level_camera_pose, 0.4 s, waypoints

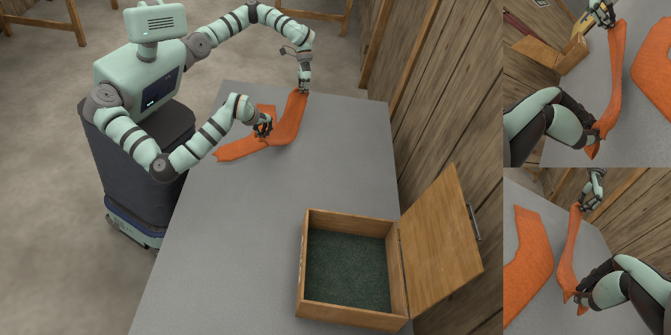R 83 922 999, 6 100 3, 86 -7 50, 0, tips 12 31 105, 18 43 105, 3 43 106. L 244 923 1253, 2 100 -6, -20 6 98, 1, tips 12 -24 105, 17 -37 104, 4 -38 106. Base. Camera 1049, 4 74 67, 100 -5 0
R521731500506600503586493550000t500500500i500500500m500500500 L561731563502600494480506598001t500500500i500500500m500500500 B500500500

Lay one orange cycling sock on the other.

R504735496505600504586494551000t500502499i500499500 L544735561501600494479506598000t500497500m500501500
